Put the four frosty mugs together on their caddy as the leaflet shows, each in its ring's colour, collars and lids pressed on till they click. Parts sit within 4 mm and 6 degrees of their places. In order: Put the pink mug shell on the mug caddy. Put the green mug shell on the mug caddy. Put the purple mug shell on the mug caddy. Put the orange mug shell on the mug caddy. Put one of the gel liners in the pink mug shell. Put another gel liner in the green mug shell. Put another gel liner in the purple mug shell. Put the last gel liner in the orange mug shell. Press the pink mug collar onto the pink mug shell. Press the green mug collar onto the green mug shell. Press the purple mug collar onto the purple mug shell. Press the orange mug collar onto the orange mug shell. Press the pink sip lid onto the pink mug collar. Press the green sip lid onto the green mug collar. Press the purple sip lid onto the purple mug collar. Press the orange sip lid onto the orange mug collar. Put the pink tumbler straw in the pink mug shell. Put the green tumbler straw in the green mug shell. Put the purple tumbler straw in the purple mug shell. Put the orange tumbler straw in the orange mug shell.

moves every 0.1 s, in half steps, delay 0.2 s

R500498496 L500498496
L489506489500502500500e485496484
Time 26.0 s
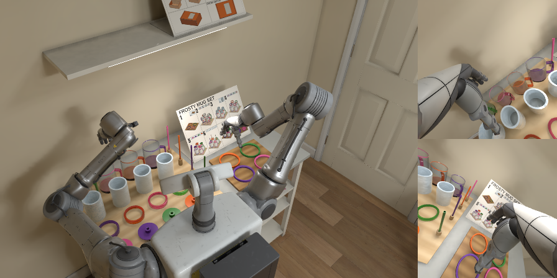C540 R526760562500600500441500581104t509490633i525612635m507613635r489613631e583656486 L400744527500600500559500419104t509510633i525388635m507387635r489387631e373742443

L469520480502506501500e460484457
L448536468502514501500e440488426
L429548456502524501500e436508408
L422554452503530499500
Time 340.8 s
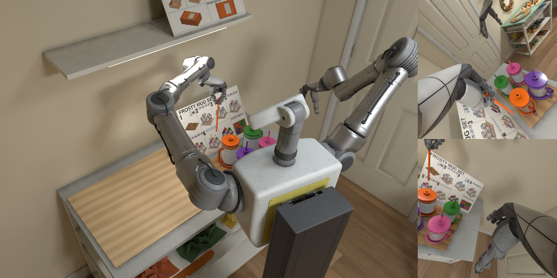C540 R616731591500600500458500591104t509490633i525612635m507613635r489613631e657627505 L511733600503600501406503466000t517458635i526443636m507447636r489455567e455682511

L510498490e506494502
L521498483
L532498479
L536498476
L539498476
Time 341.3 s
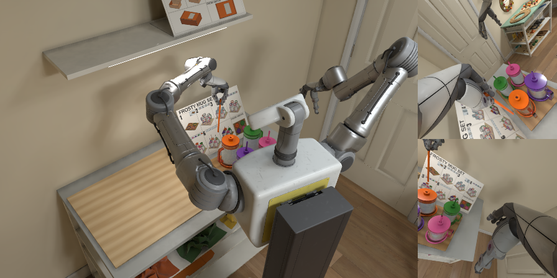C540 R616731591500600500458500591104t509490633i525612635m507613635r489613631e657627505 L514733598503600501406503465000t517458635i526443636m507447636r489455567e455681510

L539500476
L539500476
L536498476e509490504
L531496480e509488501
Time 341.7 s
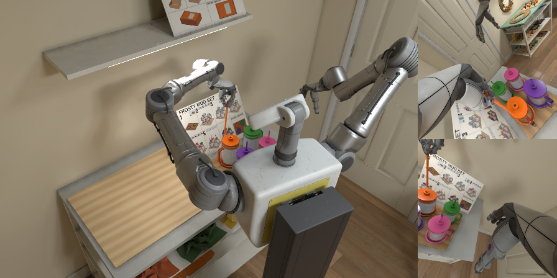C540 R616731591500600500458500591104t509490633i525612635m507613635r489613631e657627505 L523733593503600501406503465000t517458635i526443636m507447636r489455567e455679510

L521498483
L511502491
L504506498
L500508500
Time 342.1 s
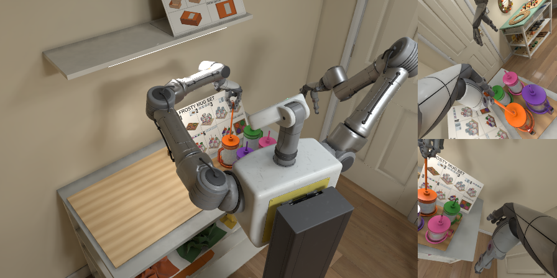C540 R616731591500600500458500591104t509490633i525612635m507613635r489613631e657627505 L529733591503600501406503466000t517458635i526443636m507447636r489455567e456677510

L500510500
L501510498
L501510498
L501512498
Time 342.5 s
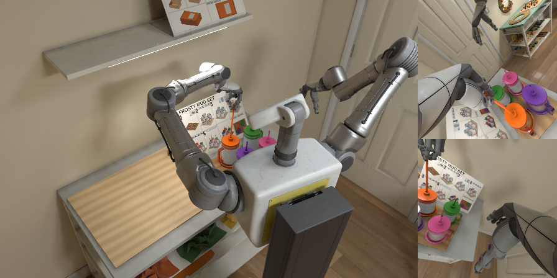C540 R616731591500600500458500591104t509490633i525612635m507613635r489613631e657627505 L529735592503600501406503465000t517458635i526443636m507447636r489455567e456678510

L501512498
hold
hold
L499498494
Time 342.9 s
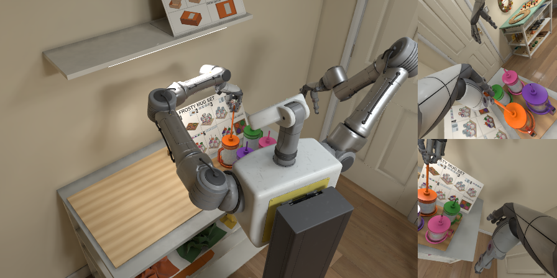C540 R616731591500600500458500591104t509490633i525612635m507613635r489613631e657627505 L529738592503600501406503465000t517458635i526443636m507447636r489455567e457680511

hold
L498500496
L496510495
L496520495
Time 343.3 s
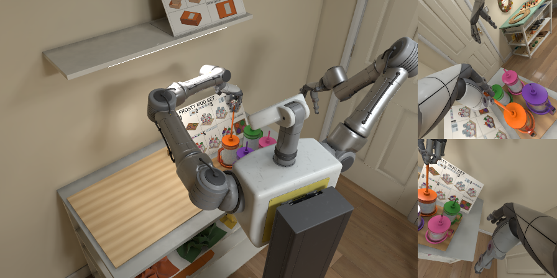C540 R616731591500600500458500591104t509490633i525612635m507613635r489613631e657627505 L529738592503600501406503465000t517458635i526443636m507447636r489455567e456680511

L493528493
L491534491e498520503
L492540494e499520502
L496548495e502526504
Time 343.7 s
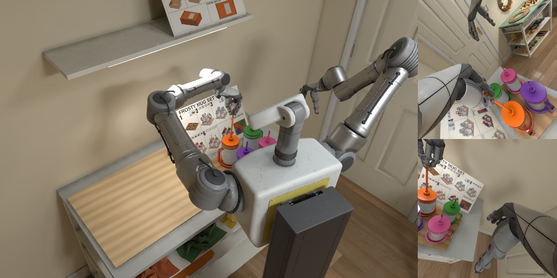C540 R616731591500600500458500591104t509490633i525612635m507613635r489613631e657627505 L528743591503600501406503466000t517458635i526443636m507447636r489455567e456682511

L498562496
L498570496
L500568497
L498560496
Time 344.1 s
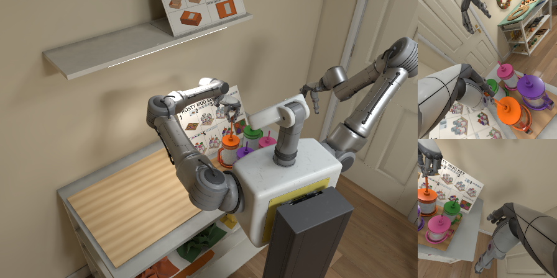C540 R616731591500600500458500591104t509490633i525612635m507613635r489613631e657627505 L528757591503600501406503466000t517458635i526443636m507447636r489455567e455690512

L499550494e508530506
L500538497e511520505
L500528497e508520506
L500522497
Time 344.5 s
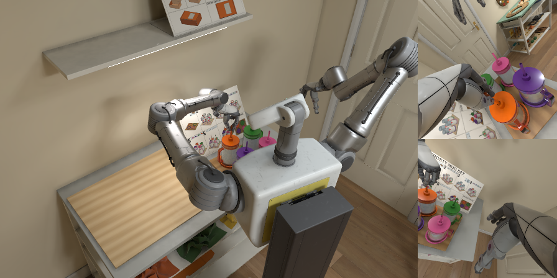C540 R616731591500600500458500591104t509490633i525612635m507613635r489613631e657627505 L528768591503600501406503466000t517458635i526443636m507447636r489455567e456695512

L500514497
L499514494t500496499i500502499
L499512494t500499500i500501500m500501500
L499514494t500501500i500499500m500499500
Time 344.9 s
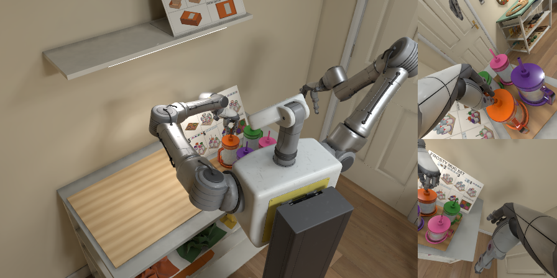C540 R616731591500600500458500591104t509490633i525612635m507613635r489613631e657627505 L528773591503600501406503466000t517458635i526444636m507447635r489455567e456699513

L500512497
L498510499t500502500i499499500m500497501
L500506497t500502500i500499500m500497501
L498498496t499503500i500497500m500495501
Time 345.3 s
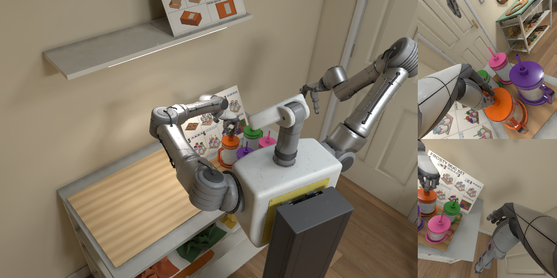C540 R616731591500600500458500591104t509490633i525612635m507613635r489613631e657627505 L528776591503600501406503466000t517460635i526442636m507447635r489455567e457701513

L498478496t499506500i501489501m500489500r500500501
L498454496t500501500i500497500m500492500r500501502
L496432492t500502499i499498499m500494499r500501503e494462498
L491420484t499504500i499499499m500496500r500501503e487446491
